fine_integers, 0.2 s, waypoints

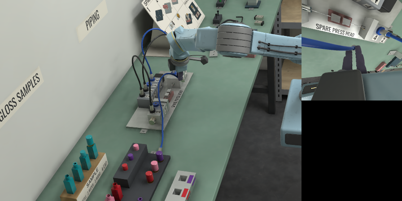R 585 25 897, 19 -24 -95, 50 -81 30, 8. Base. Camera -4 1584 1901, 35 -76 -55, -93 -33 -15
58524,2491,89677,27381,7870,1663,831,0,0,0

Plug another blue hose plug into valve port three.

60726,4446,90427,28190,6482,3278,0,-1,7,0
